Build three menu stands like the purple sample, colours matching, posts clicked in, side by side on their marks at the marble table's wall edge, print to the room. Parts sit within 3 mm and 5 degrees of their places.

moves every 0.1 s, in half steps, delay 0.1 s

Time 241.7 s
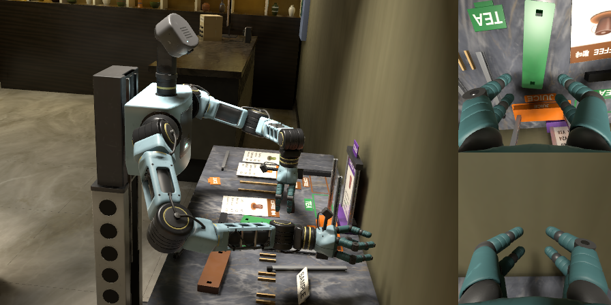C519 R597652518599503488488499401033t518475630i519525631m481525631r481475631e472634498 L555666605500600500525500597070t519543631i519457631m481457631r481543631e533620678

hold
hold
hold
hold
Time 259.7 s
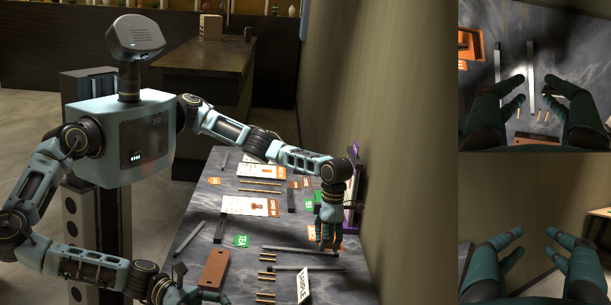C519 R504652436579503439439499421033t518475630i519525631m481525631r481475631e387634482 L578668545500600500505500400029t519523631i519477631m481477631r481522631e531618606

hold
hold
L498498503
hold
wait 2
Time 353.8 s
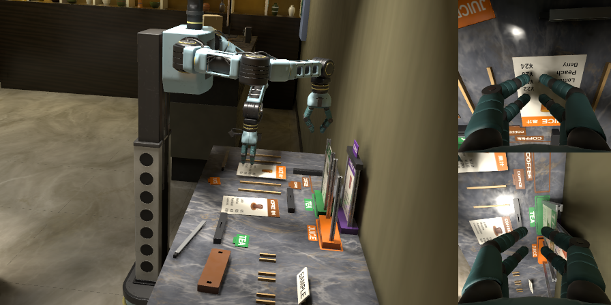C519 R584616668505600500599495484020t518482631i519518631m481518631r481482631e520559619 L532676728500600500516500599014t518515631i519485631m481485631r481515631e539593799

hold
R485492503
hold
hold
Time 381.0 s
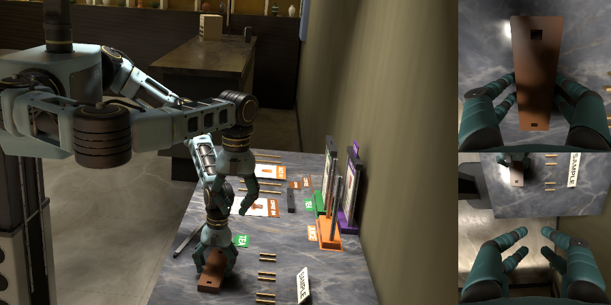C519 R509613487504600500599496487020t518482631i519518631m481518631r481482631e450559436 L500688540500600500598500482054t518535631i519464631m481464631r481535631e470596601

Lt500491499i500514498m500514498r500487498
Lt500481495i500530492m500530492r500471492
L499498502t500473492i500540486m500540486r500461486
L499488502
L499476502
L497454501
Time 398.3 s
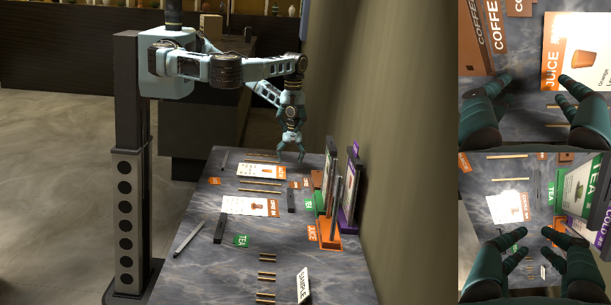C519 R557612647504600499599496485020t518482631i519518631m481518631r481482631e497559597 L575677744500600502401500511070t518543631i519457631m481457631r481543631e516593784

B491507500
hold
hold
hold
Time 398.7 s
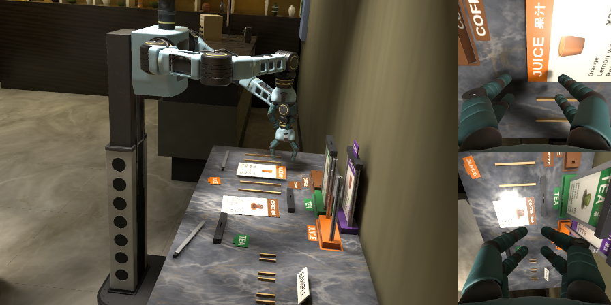C519 R555613650504600500599496485020t518482631i519518631m481518631r481482631e495559599 L572677746500600502401500511070t518543631i519457631m481457631r481543631e514593786

hold
hold
hold
hold
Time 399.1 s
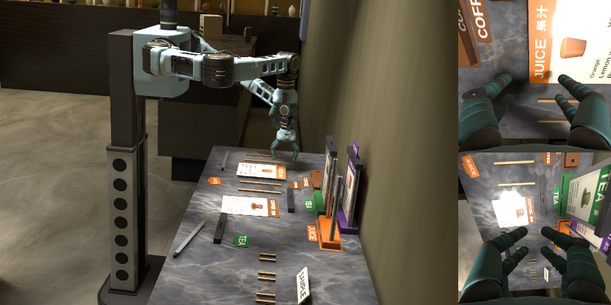C519 R554613650504600500599496485020t518482631i519518631m481518631r481482631e495558599 L572677747500600502401500511070t518543631i519457631m481457631r481543631e514593787

hold
hold
hold
hold
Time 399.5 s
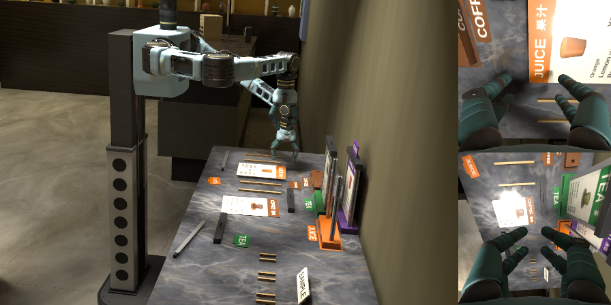C519 R555613650504600500599496485020t518482631i519518631m481518631r481482631e495558599 L573677746500600502401500511070t518543631i519457631m481457631r481543631e514593787

L488494505494514503500t500493501i500506500m500506500r500494500
L481490510489528508500t500487501i500512500m500512500r500488500
L463482521482548511500t500487500i500512500r500488500
L450474532478562511500t500488500i500512500m500512500r500488500
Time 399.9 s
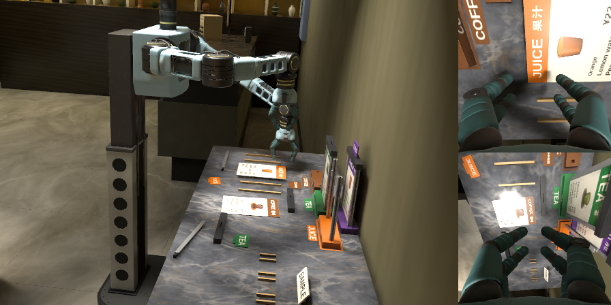C519 R555613650504600500599496485020t518482631i519518631m481518631r481482631e495558599 L571676747498600499402498519055t518535631i519464631m481464631r481536631e513592790

L435466539475570509500t500495500i500511500m500512500r500489500
L424464545474576506500t500495500i500505500m500505500r500495500
L417464545476578502500t500496500i500505500m500506500r500495500
L411466544478580499500t500492498i500510497m500510497r500491497
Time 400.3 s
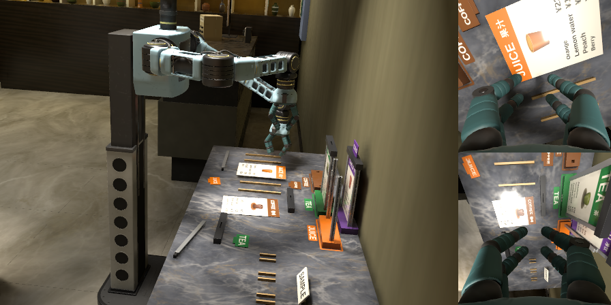C519 R555613650504600500599496485020t518482631i519518631m481518631r481482631e495558599 L561671753492599488415499553036t518526631i519474631m481474631r481526631e506589803

L411468540480580495500t500498500i500503500m500503500r500497500
L410470537482580492500t500492498i500512497m500512497r500488497
L412474531484580491500t500502501i500498501m500497501r500502501
L413478529486580488500
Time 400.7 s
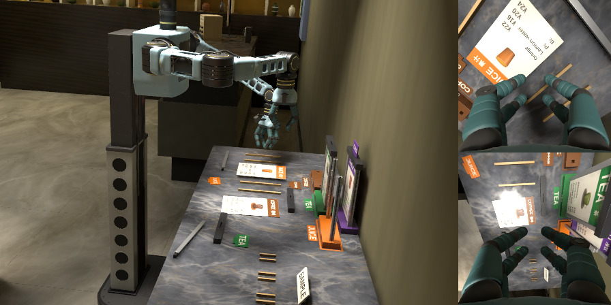C519 R555613650504600500599496485020t518482631i519518631m481518631r481482631e495559599 L548667759488598482445509583021t518519630i519482630m481482630r481518630e497584814

L416482524489580487500
L419486518490582485500
L423490514493582484500
L427492512495580484500
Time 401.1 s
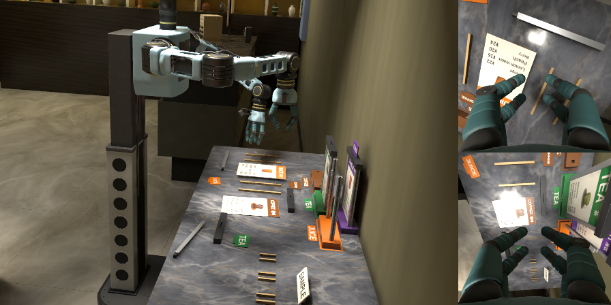C519 R555613650504600500599496485020t518482631i519518631m481518631r481482631e495559599 L535664763488598481487517598029t518523631i519478631m481477631r481522631e489579821

L432494510497580485500
L436498508497580485500
L440500505499580486500
L442502504500580484500
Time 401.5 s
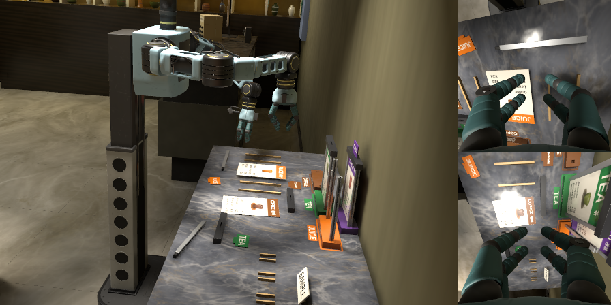C519 R555613650504600500599496485020t518482631i519518631m481518631r481482631e495559599 L525663764489598484531518593029t518523631i519478631m481477631r481523631e484575825

L446504502502580485500
L451504502502580485500
L454506500503580486500
L459508500503580486500
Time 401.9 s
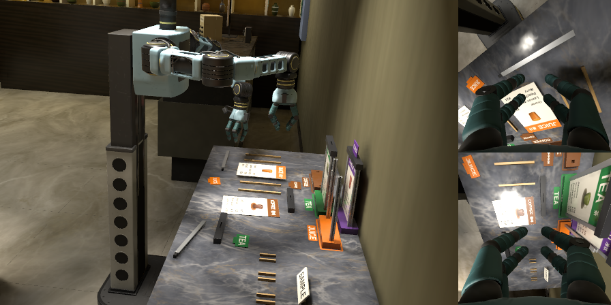C519 R555613650504600500599496485020t518482631i519518631m481518631r481482631e495559599 L517664765492599489569514572029t518523631i519478631m481477631r481523631e481574826

L462510499505582487500
L466510499505582487500
L470510499507582488500e504502497
L473510499508578491500
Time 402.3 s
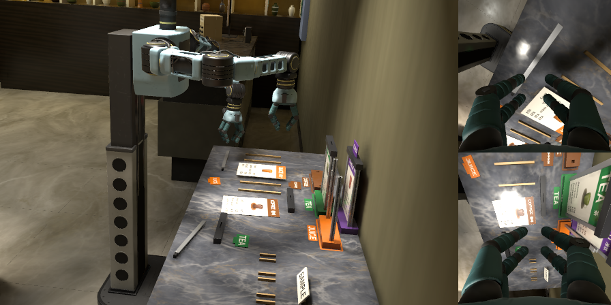C519 R555613650504600500599496485020t518482631i519518631m481518631r481482631e495559599 L511666765496600494593506535029t518523631i519478631m481477631r481523631e480574826

L479510500508570491500
L484508500506558494500
L488506500505542496500
L492504498504528497500
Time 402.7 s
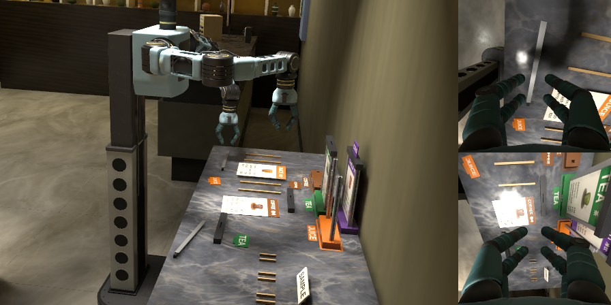C519 R555613650504600500599496485020t518482631i519518631m481518631r481482631e495558599 L508667765499600499600501499030t518523631i519478631m481477631r481523631e481574826

L494502499502516497500
L496500500501508498500
hold
L498500499
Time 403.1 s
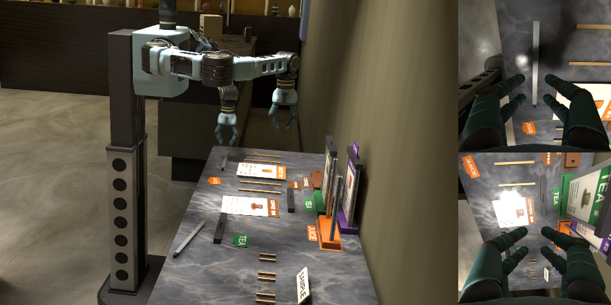C519 R555613650504600500599496485020t518482631i519518631m481518631r481482631e495558599 L508668765500600500599500489030t518523631i519478631m481477631r481523631e481574826

L498500499
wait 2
L497528496
L498558492500502500500
L498584487
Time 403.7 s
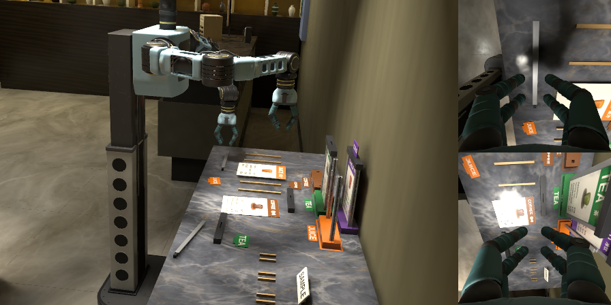C519 R555613650504600500599496485020t518482631i519518631m481518631r481482631e495558599 L508670765500600500599500489030t518523631i519478631m481477631r481523631e482576825

L501592487
L499584490
L498572495
L497552498
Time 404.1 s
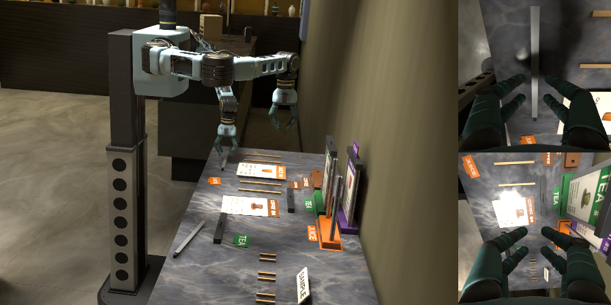C519 R555613650504600500599496485020t518482631i519518631m481518631r481482631e495558599 L508684764499600500599501488030t518523631i519478631m481477631r481523631e485585821

L498534499
L497518501
L498508499
hold
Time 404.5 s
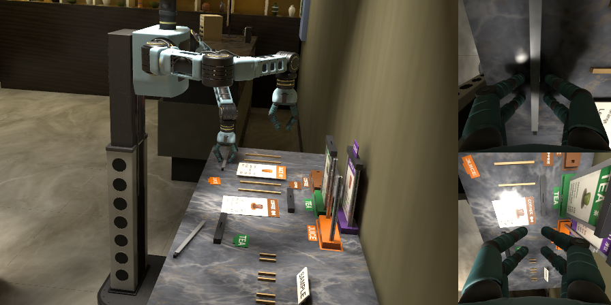C519 R555613650504600500599496485020t518482631i519518631m481518631r481482631e495558599 L508689763500600500599500488029t518523631i519478631m481477631r481523631e486587820

Lt500495500i500505500m500505500r500495500
hold
hold
Lt500494500i500505500m500505500r500495500
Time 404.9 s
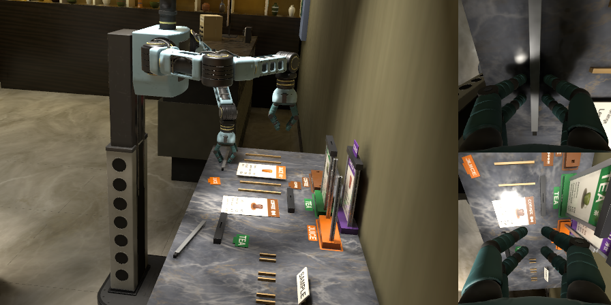C519 R555613650504600500599496485020t518482631i519518631m481518631r481482631e495559599 L508689763500600500599500488022t519520631i519482631m481479631r481518631e486587820

Li500505500m500505500r500495500
Lt500494500i500505500m500505500
Lt500494500i500505500m500505500r500495500
Lt500494500i500502500m500505500r500495500
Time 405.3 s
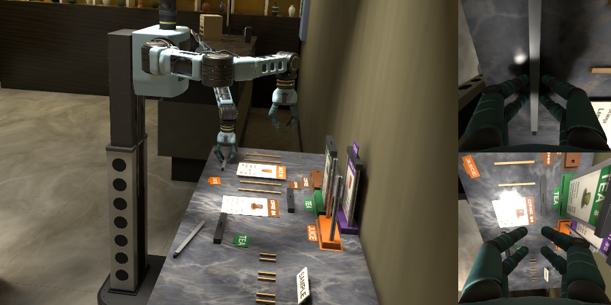C519 R555613650504600500599496485020t518482631i519518631m481518631r481482631e495559599 L508689763500600500599500488013t519516632i519486631m481483631r481514631e486587820

Lt500494500i500499500m500506500r500501500
Lt500493500m500503500r500501500
Lt500491496i500512495m500512495r500488495
Lt500478488i500532482m500532481r500468482
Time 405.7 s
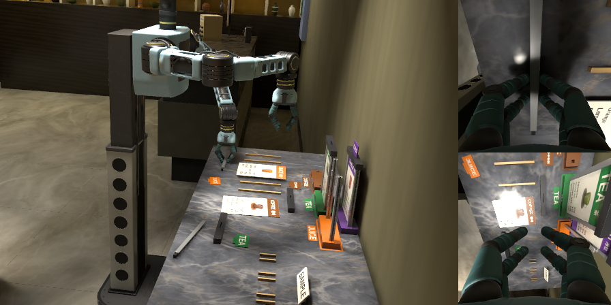C519 R555613650504600500599496485020t518482631i519518631m481518631r481482631e495559599 L508689763501600500599499488011t519512632i519486631m481486632r481513631e486587820

Lt500468477i500546464m500545463r500455464
Lt500467475i500547458m500546458r500453458
L497500501t500468476i500547458r500454458
L497492501t500468477
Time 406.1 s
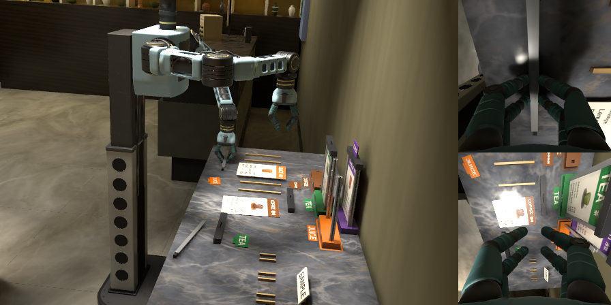C519 R555613650504600500599496485020t518482631i519518631m481518631r481482631e495559599 L508689763500600500599500488007t519510630i519487631m481488631r481511631e486587820

L497478501
L497456501t500469478
L498440499
L498448499
